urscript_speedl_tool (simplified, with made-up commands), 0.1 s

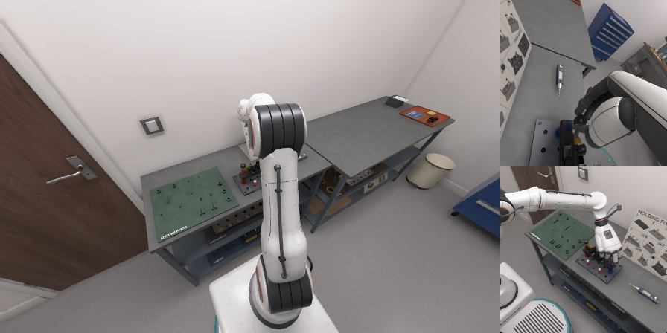R 121 587 694, 0 100 1, 100 0 4, 18, tips 22 46 177, 34 85 178, 8 87 178, -15 61 79, -31 60 72. Base. Head -28 45. Camera 745, 0 70 71, 100 0 0

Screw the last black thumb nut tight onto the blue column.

speedl(in_tool([0.000, 0.000, 0.000, -0.02, 0.00, 1.78]), a=5)
rq_move(248)
set_thumb([0.000, 0.000, 0.000])
set_index([0.000, 0.000, 0.000])
set_middle([0.000, 0.000, 0.000])
set_ring([0.000, 0.000, 0.000])
set_little([0.000, 0.000, 0.000])
set_base([0.000, 0.000, 0.00])
set_head([0.00, 0.00])
